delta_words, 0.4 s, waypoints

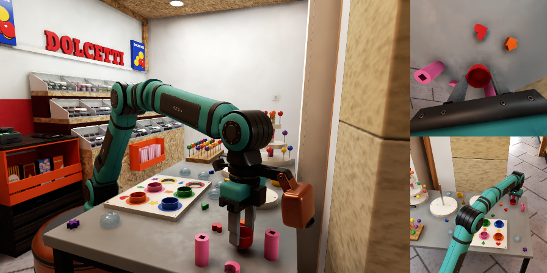R 84 284 479, 0 100 0, 65 0 76, 49. Camera 1101, 0 15 99, 100 -1 0

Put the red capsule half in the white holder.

R left 23 up 35 away 72 close 3
